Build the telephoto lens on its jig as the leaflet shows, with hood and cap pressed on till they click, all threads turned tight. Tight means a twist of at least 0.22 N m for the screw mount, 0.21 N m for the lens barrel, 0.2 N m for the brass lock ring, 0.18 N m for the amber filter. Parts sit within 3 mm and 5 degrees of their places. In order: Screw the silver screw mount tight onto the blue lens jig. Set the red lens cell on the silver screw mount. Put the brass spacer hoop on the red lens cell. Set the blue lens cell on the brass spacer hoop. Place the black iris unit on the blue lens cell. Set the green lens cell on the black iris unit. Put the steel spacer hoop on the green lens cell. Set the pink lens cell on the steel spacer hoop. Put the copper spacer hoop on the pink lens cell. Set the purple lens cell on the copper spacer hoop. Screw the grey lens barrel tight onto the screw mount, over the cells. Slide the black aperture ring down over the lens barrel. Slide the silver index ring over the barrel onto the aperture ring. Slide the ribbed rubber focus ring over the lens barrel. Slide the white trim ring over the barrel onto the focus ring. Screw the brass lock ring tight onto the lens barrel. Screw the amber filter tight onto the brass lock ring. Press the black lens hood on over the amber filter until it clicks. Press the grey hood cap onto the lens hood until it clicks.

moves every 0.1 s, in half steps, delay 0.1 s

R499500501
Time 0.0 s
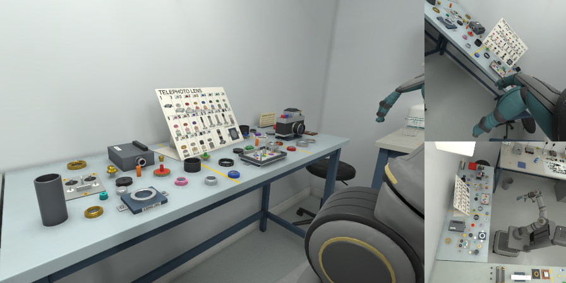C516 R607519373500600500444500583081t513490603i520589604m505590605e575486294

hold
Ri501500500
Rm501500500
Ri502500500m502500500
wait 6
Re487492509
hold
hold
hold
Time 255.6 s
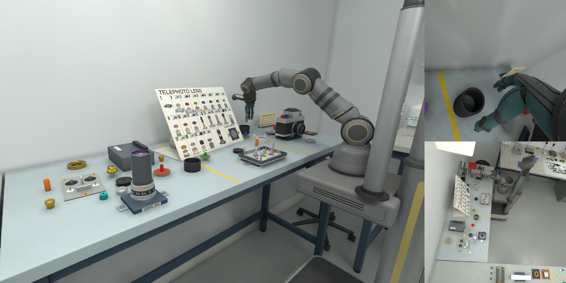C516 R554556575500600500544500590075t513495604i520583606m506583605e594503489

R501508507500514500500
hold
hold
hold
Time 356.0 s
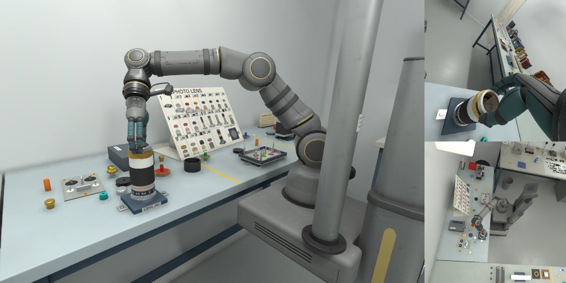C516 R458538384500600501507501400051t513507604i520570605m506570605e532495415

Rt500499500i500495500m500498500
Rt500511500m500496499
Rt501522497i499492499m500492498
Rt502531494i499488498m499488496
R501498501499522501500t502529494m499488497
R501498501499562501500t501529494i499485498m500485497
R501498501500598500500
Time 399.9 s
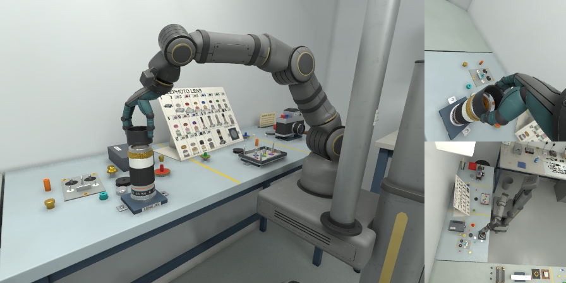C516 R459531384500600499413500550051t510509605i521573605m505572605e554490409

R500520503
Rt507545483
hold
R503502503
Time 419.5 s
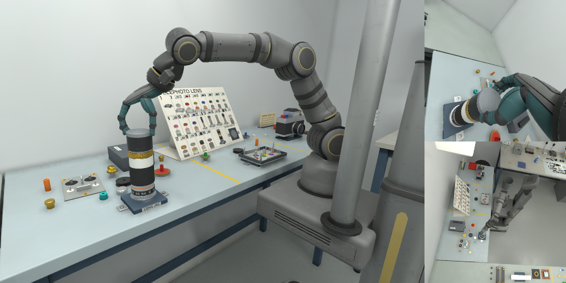C516 R458529384500600499401500517051t513508605i520571605m505571605e557488415

Ri498474495
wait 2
Rt502526496i499486499m500487498
Rt500499500i499500500m500499500
Ri500501500m500501500
Rt500499500i500501500m500501500
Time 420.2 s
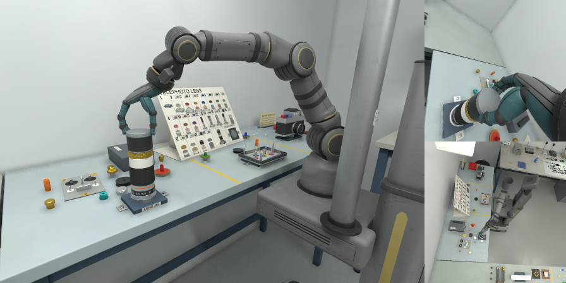C516 R458529384500600499401500517055t513505605i520573605m505573605e557487415

Rt500499500i500501500m500501500
Rt500498500i500502500m500502500
Rt500492499i499508500m500508500
Rt500489499i499515499m500514499
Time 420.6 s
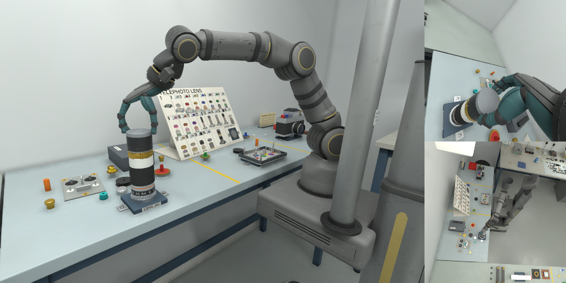C516 R459529384500600499401500517059t513504605i521575605m505575605e557487415

Rt500488500m500514500
Rt500493500i500506499m501508500
Rt500497500i500499500m501501500
Rt500500501i500497501m500497500
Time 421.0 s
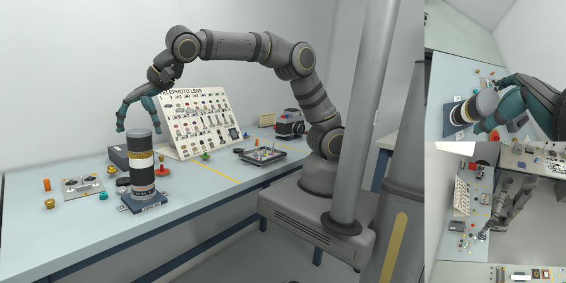C516 R459529384500600499401500517081t513492604i520589604m505589605e557487415

R500490503m500496500
R500470503
R508450503t500501500i500499500m500499500
R521436505
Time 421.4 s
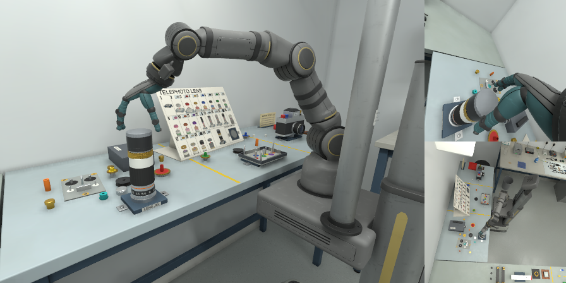C516 R459526384500600499401500517081t513493604i520586605m505586605e557488415

R541432509
R560434513
R574446516
R583460517
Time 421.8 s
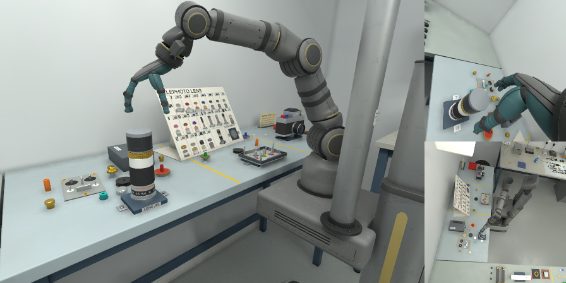C516 R467514386500600499401500517080t513493604i520586605m505586605e564483416

R570474515
hold
R518494505
hold
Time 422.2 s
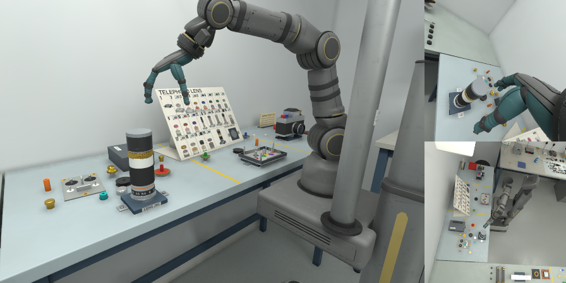C516 R476511387500600499401500517080t513493604i520586605m505586605e573480417

hold
hold
hold
hold
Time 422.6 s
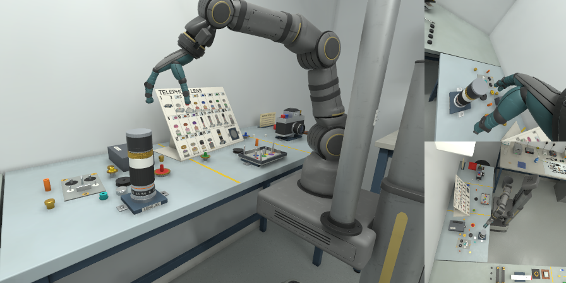C516 R476511387500600499401500517080t513493604i520586605m505586605e573480417

hold
hold
hold
hold
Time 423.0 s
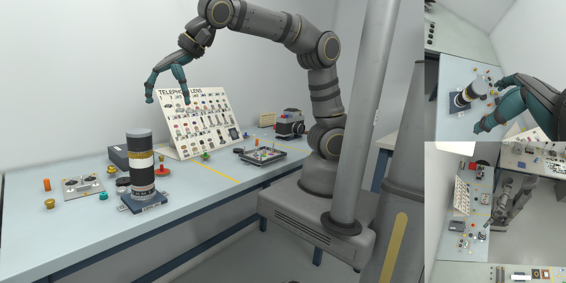C516 R476511387500600499401500517080t513493604i520586605m505586605e573480417

done
